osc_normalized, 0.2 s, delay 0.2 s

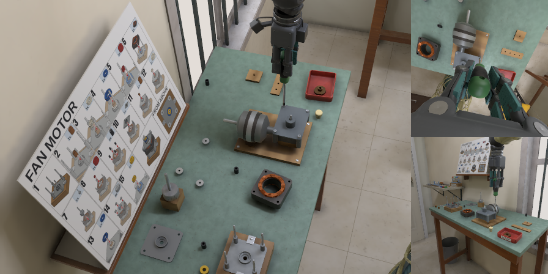R 684 -164 248, 1 2 -100, -2 -100 -2, 31. Camera 446 786 1278, 27 -53 -80, -93 -34 -9

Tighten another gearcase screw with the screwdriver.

[0.000, -0.001, -0.003, -0.006, -0.004, -0.590, 0.64]
